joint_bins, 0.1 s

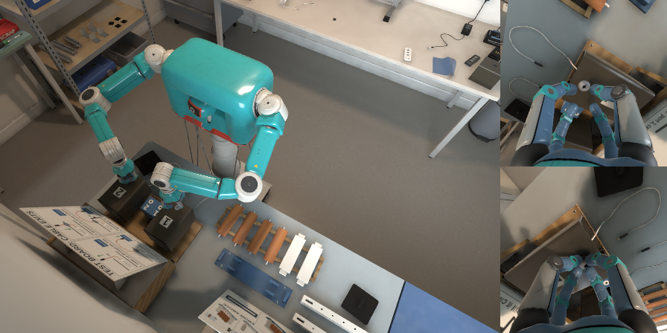R joints 64 41 -58 97 74 -96 -36, 465 -164 184, 1 0 -100, -18 98 0, 11, tips 0 -12 123, 13 0 123, 0 12 122, -12 0 123. L joints 72 30 -59 90 77 -99 -37, 465 90 219, -1 0 -100, 28 96 0, 30, tips 0 22 123, 22 0 123, 0 -22 123, -22 0 123. Torso joints 470. Base. Camera 773 596 1337, -46 -26 -85, -51 86 2

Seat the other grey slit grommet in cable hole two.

127 128 127 127 127 129 127 24 128 128 128 128 128 128 128 128 128 128 128 128 128 128 128 128 128 128 128 61 128 128 128 128 128 128 128 128 128 128 128 128 128 128 128 128
